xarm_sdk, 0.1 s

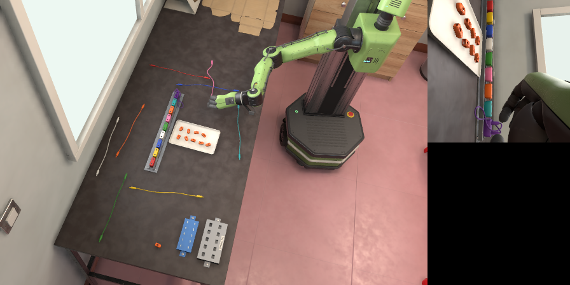R 339 -777 78, -58 -55 -60, 56 -81 20, 10, tips 17 29 106, 18 64 108, 7 43 75, -10 40 66. Base. Camera 1584 -872 1669, -54 5 -84, -2 100 7
arm.set_servo_cartesian([339.3, -776.7, 77.7, 161.6, 50.9, 20.1])
arm.set_gripper_position(87)
arm.move_thumb(17.0, 29.0, 106.4)
arm.move_index(17.6, 64.3, 108.0)
arm.move_middle(6.6, 43.4, 74.5)
arm.move_ring(-10.0, 40.3, 65.9)
base.move(0.0, 0.0, 0.0)

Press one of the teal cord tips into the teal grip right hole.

arm.set_servo_cartesian([357.6, -765.7, 72.6, 162.5, 44.5, 19.5])
arm.set_gripper_position(92)
arm.move_thumb(16.9, 29.0, 106.4)
arm.move_index(17.8, 64.6, 107.8)
arm.move_middle(6.5, 43.4, 74.6)
arm.move_ring(-9.9, 40.5, 66.4)
